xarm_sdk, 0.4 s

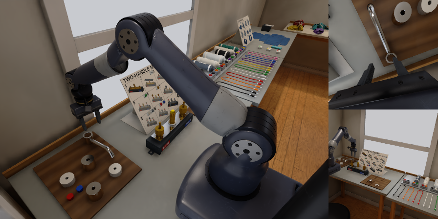R 645 90 112, -1 0 -100, 15 99 0, 55. Base. Camera 56 388 655, 45 -65 -61, -81 -59 3
arm.set_servo_cartesian([645.4, 90.1, 112.2, -179.9, -0.4, 171.5])
arm.set_gripper_position(427)
base.move(0.0, 0.0, 0.0)

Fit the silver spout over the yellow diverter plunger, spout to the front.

arm.set_servo_cartesian([667.6, 109.8, 84.9, -180.2, 0.0, 176.7])
